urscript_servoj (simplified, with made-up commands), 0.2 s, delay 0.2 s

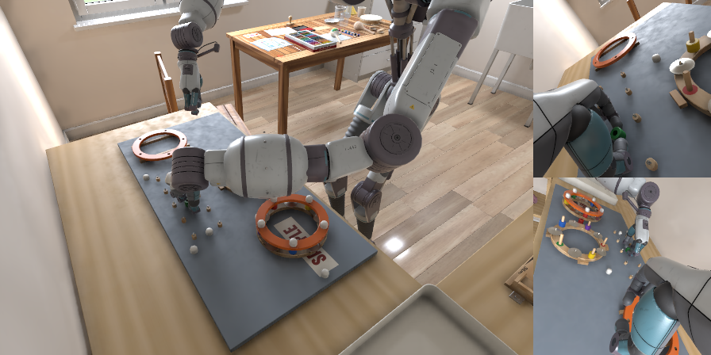R joints 115 72 -119 111 98 -30 -26, 615 -309 882, 2 1 -100, 57 82 2, 13, tips 24 34 133, 26 82 135, 9 54 93. L joints 73 19 -55 63 82 -67 -60, 809 5 773, 1 -3 -100, -9 100 -3, 5, tips 24 -39 132, 27 -76 134, 9 -54 89. Torso joints 487. Base. Camera 989 676 1428, -43 -63 -64, -82 57 -1
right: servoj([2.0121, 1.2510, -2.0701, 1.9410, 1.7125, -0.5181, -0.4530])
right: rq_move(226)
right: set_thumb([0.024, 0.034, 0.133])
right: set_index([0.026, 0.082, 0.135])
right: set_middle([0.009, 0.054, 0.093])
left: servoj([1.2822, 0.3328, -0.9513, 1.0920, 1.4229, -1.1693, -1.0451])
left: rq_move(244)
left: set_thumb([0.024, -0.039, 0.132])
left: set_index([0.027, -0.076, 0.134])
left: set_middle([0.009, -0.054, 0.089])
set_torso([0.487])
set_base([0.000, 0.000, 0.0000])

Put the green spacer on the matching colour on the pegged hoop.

right: servoj([2.0121, 1.2520, -2.0701, 1.9418, 1.7119, -0.5180, -0.4531])
right: rq_move(225)
right: set_thumb([0.025, 0.034, 0.133])
left: servoj([1.2925, 0.3428, -0.9488, 1.1209, 1.4260, -1.1941, -1.0332])
left: rq_move(250)
left: set_thumb([0.024, -0.040, 0.132])
left: set_index([0.027, -0.073, 0.135])
left: set_middle([0.009, -0.054, 0.082])
